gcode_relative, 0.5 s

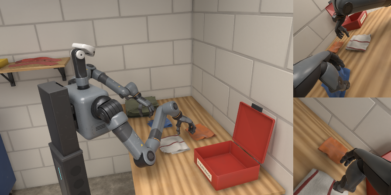R 558 -269 84, -1 3 -100, 92 -39 -2, 62, tips 17 7 123, 27 85 125, 6 86 124, -16 86 121. L 487 32 125, -1 0 -100, -54 84 0, 44, tips 17 -17 124, 26 -77 124, 6 -77 125, -15 -77 121. Base. Camera -415 -1124 844, 58 73 -37, 77 -64 -6

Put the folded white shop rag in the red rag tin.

T1 G91 G1 X-10.4 Y9.8 Z-20.5 A0.9 B2.0 C-1.1 S61.7
